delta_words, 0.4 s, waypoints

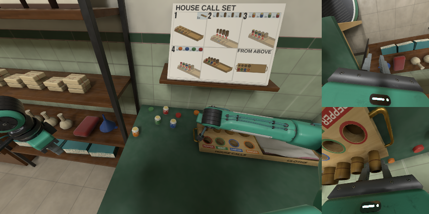R 260 516 468, 26 78 56, -90 -1 44, 33. L -389 415 249, -1 99 13, -88 -7 47, 24. Base. Head -8 40. Camera 1415, 0 64 76, 100 0 0

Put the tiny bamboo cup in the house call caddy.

R down 16 near 1 tipaway 0 close 3 L right 0 B500500500
